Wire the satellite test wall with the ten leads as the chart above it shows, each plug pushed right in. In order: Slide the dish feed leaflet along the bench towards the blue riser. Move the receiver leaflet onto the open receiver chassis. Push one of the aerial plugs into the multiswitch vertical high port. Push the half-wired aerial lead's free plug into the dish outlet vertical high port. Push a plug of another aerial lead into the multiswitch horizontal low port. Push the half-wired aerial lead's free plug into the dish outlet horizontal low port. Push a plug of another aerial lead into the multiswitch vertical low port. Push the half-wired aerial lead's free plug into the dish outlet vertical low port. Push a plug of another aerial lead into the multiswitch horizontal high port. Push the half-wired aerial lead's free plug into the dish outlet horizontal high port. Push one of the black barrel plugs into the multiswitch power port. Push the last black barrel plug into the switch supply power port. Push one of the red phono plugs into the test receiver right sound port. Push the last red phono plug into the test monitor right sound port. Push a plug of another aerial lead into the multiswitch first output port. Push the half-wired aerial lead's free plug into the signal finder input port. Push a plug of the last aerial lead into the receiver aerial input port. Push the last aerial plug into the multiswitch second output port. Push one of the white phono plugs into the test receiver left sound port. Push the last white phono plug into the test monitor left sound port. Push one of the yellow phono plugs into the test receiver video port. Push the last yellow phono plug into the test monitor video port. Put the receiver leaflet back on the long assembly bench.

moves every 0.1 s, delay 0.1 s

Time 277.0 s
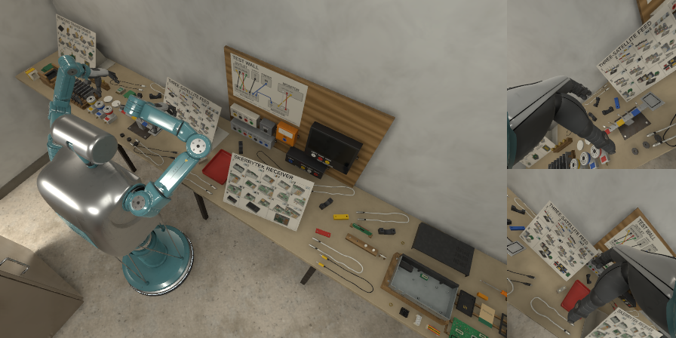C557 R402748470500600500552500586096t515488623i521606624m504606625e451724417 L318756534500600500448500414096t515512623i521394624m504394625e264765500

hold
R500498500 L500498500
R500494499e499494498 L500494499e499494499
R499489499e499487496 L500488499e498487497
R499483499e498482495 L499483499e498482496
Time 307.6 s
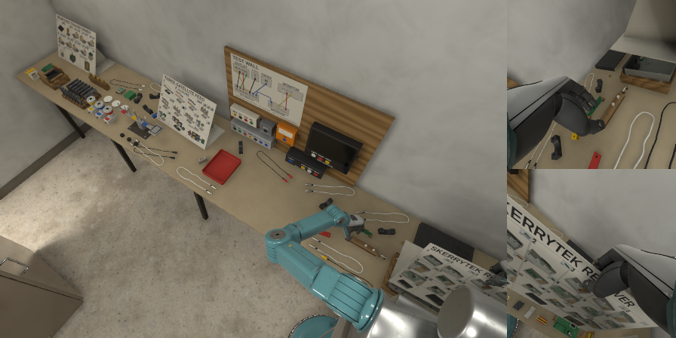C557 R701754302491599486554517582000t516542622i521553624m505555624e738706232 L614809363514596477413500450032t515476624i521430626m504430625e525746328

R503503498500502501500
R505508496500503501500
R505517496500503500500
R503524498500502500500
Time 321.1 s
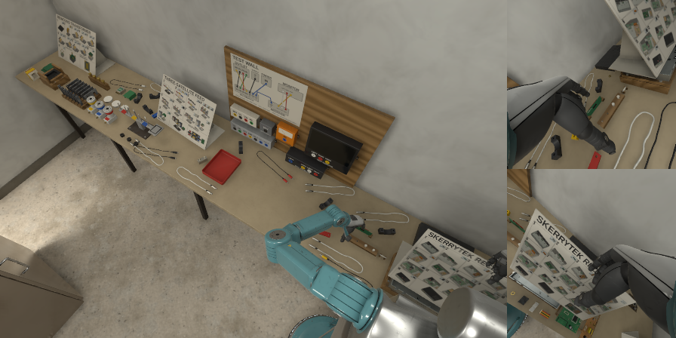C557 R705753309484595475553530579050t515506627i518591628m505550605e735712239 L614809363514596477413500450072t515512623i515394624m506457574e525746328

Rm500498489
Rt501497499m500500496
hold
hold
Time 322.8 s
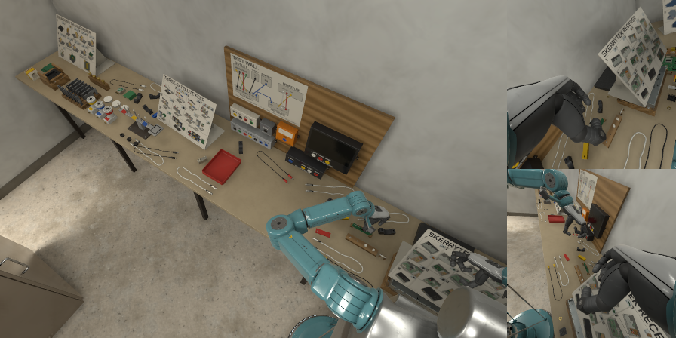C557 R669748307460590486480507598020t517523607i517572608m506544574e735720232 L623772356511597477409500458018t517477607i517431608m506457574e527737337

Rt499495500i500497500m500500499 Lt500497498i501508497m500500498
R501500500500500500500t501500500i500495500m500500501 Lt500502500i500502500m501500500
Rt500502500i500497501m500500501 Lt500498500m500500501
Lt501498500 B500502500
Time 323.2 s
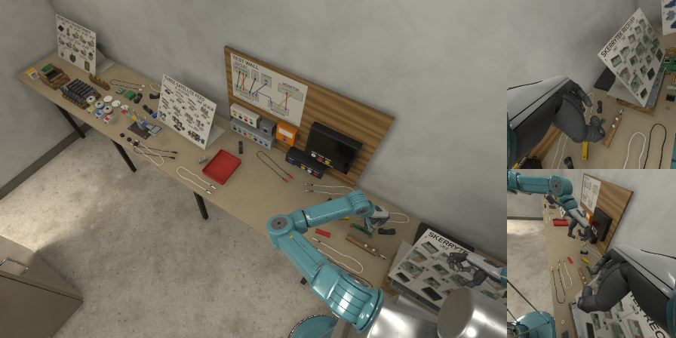C557 R668748306458590485478506597016t517524607i517567608m506544574e735721232 L623772356511597476409500459013t517475606i518437607m506457573e527737337

Rt500504500i500499500 Lt501494498i501506498m500500499 B501507500
Rt500505498i501493497m500500498 Lt500499500i500499500m500499500 B502514500
Rt500501500i500499500m500500501 Lt500499501 B503522500
Rt501502499i501497499m500500499 Lm500500501 B504530500
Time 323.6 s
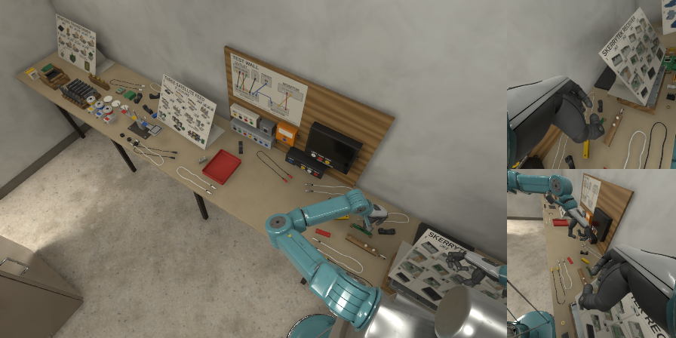C557 R666748308458590485478505597011t517528606i518564607m506544574e733721235 L621772358511597477409500459008t518471605i518438606m506457573e525737339

Rt500499501i499503501m500500501 B504537500
B505543500
Rt500499501 B506549500
B507554500
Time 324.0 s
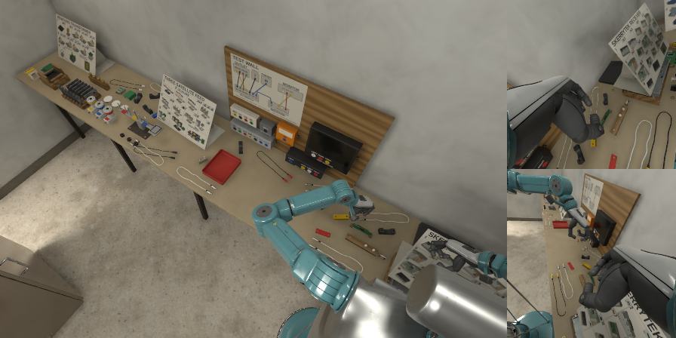C557 R651748320458590485478506597010t517529606i518565607m506543574e716721249 L607772370511597476409500459011t517471607i518435607m506456574e508737353

B507558500
B507561500
B508564500
B508567499
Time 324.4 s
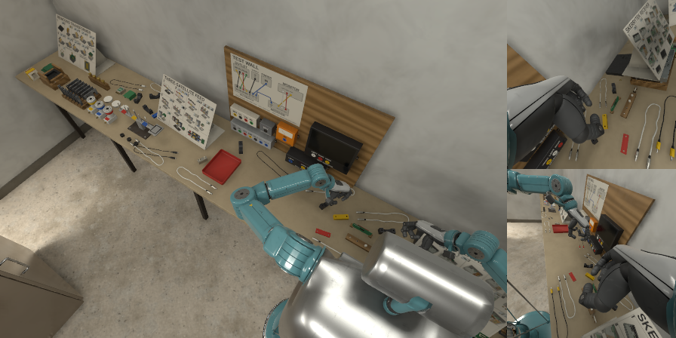C557 R633748336458590485478506597010t517529607i517565608m506543574e701721262 L589772385511597476409500459011t517471607i518435607m506457574e493737366

B508568499
B508569500
B509568500
B508567500
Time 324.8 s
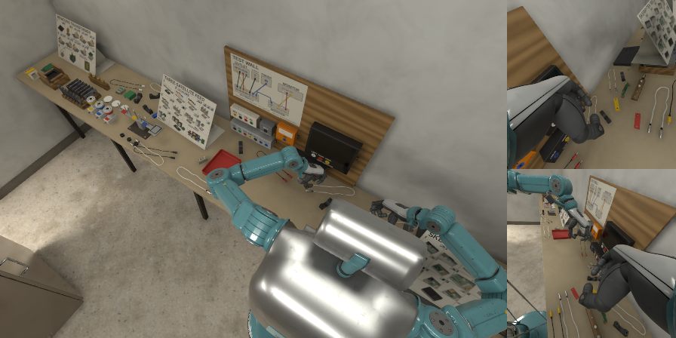C557 R610748356458590485478506597010t517529607i517565608m506543574e677721282 L565773405511597476409500459011t517471607i518435607m506457574e469737387

B508565500
B508561500
B507557500
B506553500
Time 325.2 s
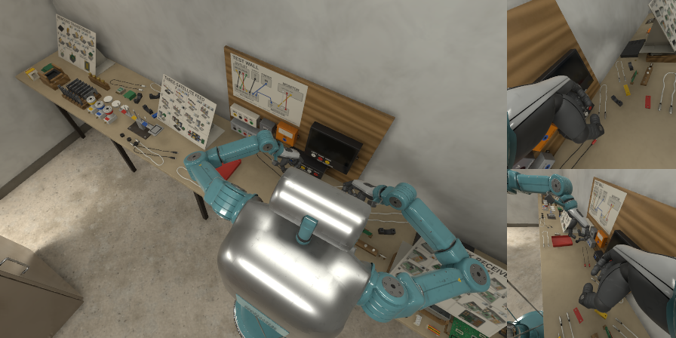C557 R587748375458590485478506597010t517529607i517565608m506543574e655721301 L543773425511597476409500459011t517471607i518435607m506457574e447737406

L501500499 B506549500
B505543500
B504536500
B504529500
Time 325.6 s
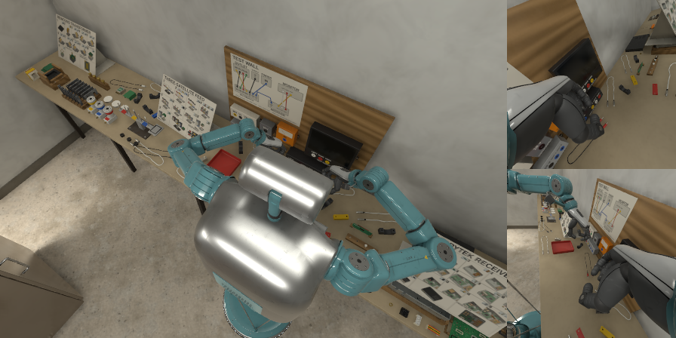C557 R570748390458590485478506597010t517529607i517565608m506543574e638721315 L526773439511597476409500459011t517471607i518435607m506457574e430737420

B503522500
B502515500
B501508500
hold
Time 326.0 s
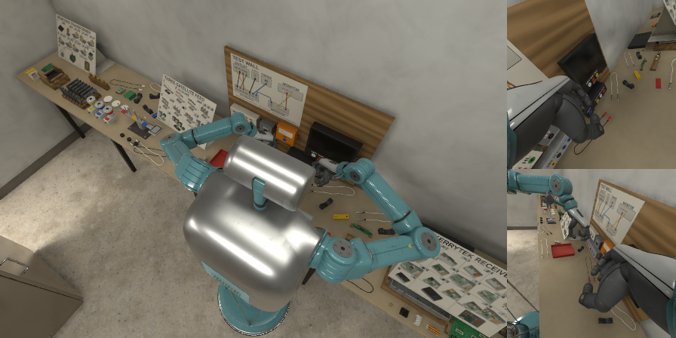C557 R562748396458590485478506597010t517529607i517565608m506543574e630721322 L518773446511597476409500459011t517471607i518435607m506457574e422737427

hold
hold
hold
hold
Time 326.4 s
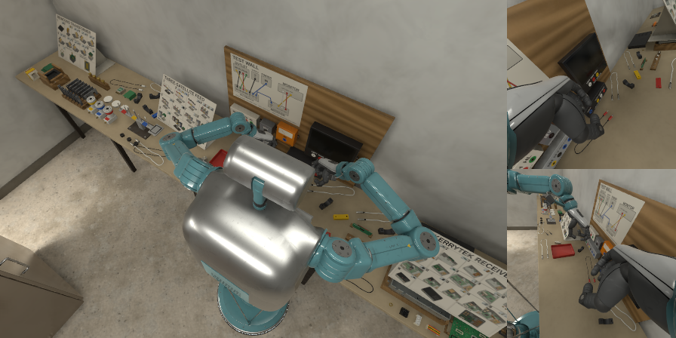C557 R562748396458590485478506597010t517529607i517565608m506543574e629721322 L518773446511597476409500459011t517471607i518435607m506457574e422737427

hold
hold
hold
R500502500 L500502500
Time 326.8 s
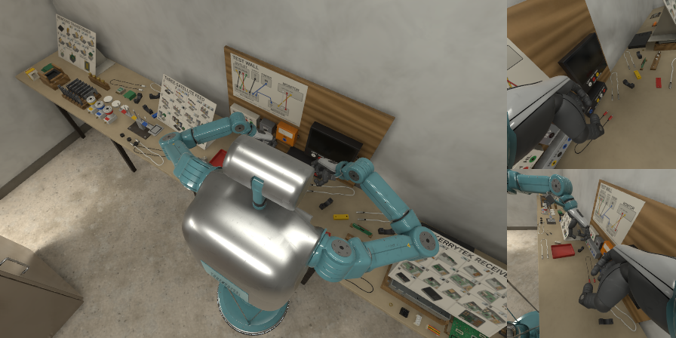C557 R562748397458590485478506597010t517529607i517565608m506543574e629721323 L517773446511597476409500459011t517471607i518435607m506457574e422737427

R500507500e499512501 L500507500e500507500
R500513500e498522502 L500514500e500515500
R500519500e498528502 L500519500e500520500
R500524501e498530501 L500524500e500522500
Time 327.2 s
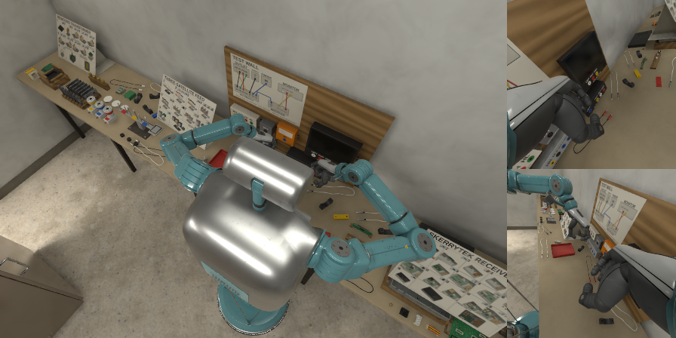C557 R562752397458590485478506597010t517529607i517565608m506543574e629729323 L517777446511597476409500459011t517471607i518435607m506457574e422742427

R500526500e498530501 L500526500e500523500
R500524500e499528501 L500525500e500522500
R500520500e500524502 L500520500e500520501
R500520500e500524502 L500519500e500520502
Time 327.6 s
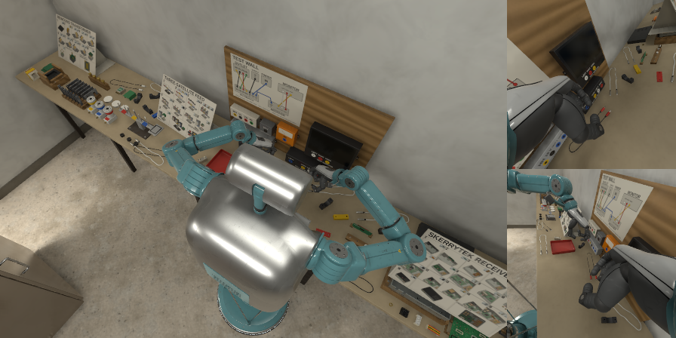C557 R562761397458590485478506597010t517529607i517565608m506543574e628738323 L517787446511597476409500459011t517471607i518435607m506457574e422750427

R500520500e500525502 L500520501e500521502
R500521500e500525502 L500521501e500521502
R500522500e500525502 L500522500e500521501
R500520500e501524503 L500520500e500520502
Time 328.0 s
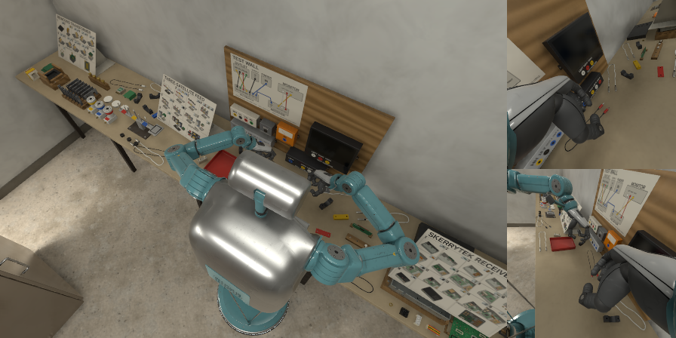C557 R562770397458590485478506597010t517529607i517565608m506543574e628749324 L517795446511597476409500459011t517471607i518435607m506457574e421759428

R500521500e501525503 L500521500e500521502
R500522500e501526503 L500522500e500522502
R500523500e501527503 L500522500e500522502
R500520500e501526504 L500520500e500521503
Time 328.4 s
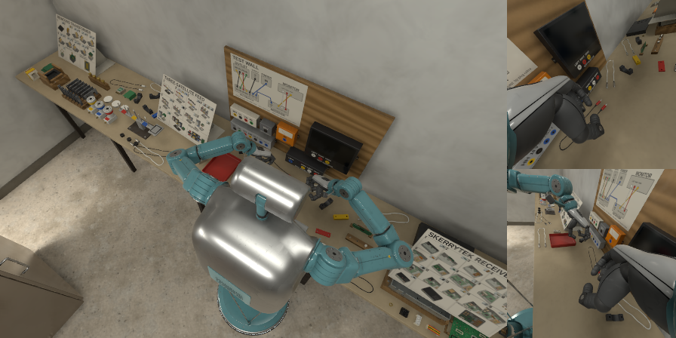C557 R562780397458590485478506597010t517529607i517565608m506543574e629760325 L517805446511597476409500459011t517471607i518435607m506457574e421768429

R500516500e501524505 L500516499e499519504
R499510500e501518505 L500510499e499513503
Re499509503 L500503500
hold
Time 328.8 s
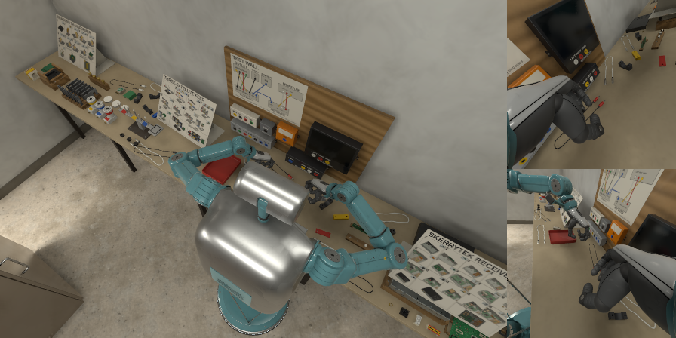C557 R562787397458590485478506597010t517529607i517565608m506543574e629771327 L518812446511597476409500459011t517471607i518435607m506457574e421776430

hold
hold
R501501500
R501502501
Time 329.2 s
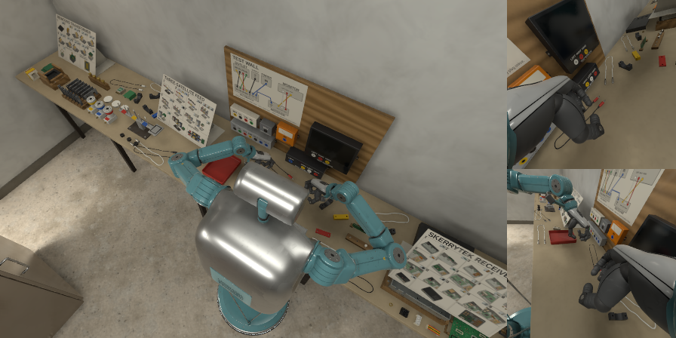C557 R562787397458590485478506597010t517529607i517565608m506543574e629771327 L517811446511597476409500459011t517471607i518435607m506457574e421776430

R504508505500501500500
R509517512500503500500
R517530521501505501500
R522540528502507501500
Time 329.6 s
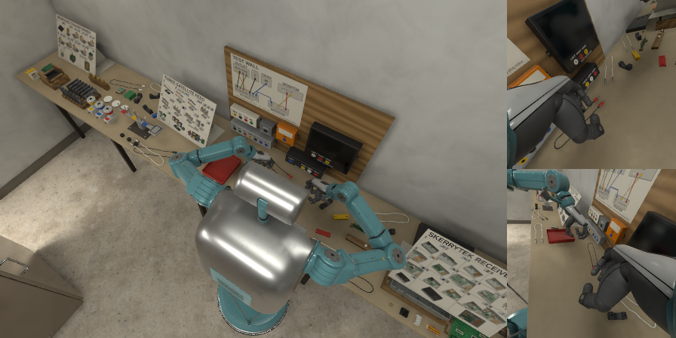C557 R564790399458590486480506598010t517529607i517565608m506543574e628772326 L517812446511597476409500459011t517471607i518435607m506457574e421776430

R526547532502508500500
R527549534502508500500
R527550535502508500500
R528550535502508500500
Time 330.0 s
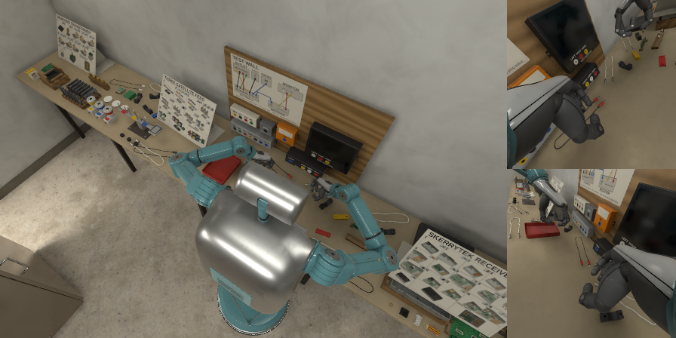C557 R576812415455589493492503600011t517529607i517565608m506543574e623781327 L517812446511597476409500459011t517471607i518435607m506457574e421776430

R528550535502508500500
R526549533502508500500
R523547529502508499500
R518542523502506499500
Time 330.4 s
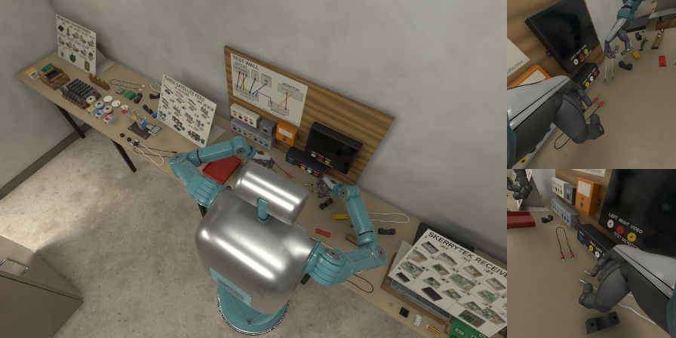C557 R587833429454589500502502600011t517529607i517565608m506543574e616788334 L518812446511597476409500459011t517471607i518435607m506457574e421776430

R511531514501504499500
R506519507
R502509503
R500503501
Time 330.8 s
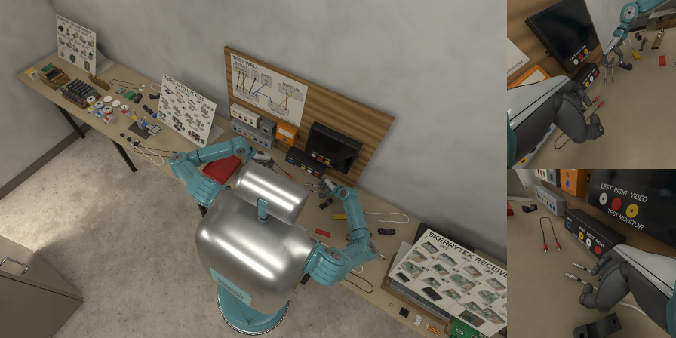C557 R591845434455589502507501600011t517529607i517565608m506543574e611790338 L518812446511597476409500459011t517471607i518435607m506457574e421776430

hold
hold
R496503503
R491506506501501500500
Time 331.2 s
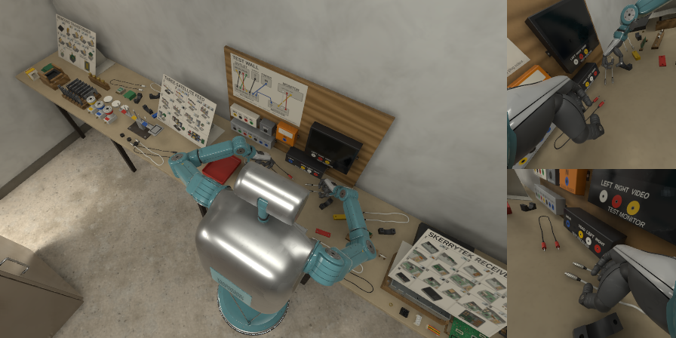C557 R591845435455589503507501600011t517529607i517565608m506543574e611790338 L518812446511597476409500459011t517471607i518435607m506457574e421776430

R484512510
R480517512
R484519510
R491517506
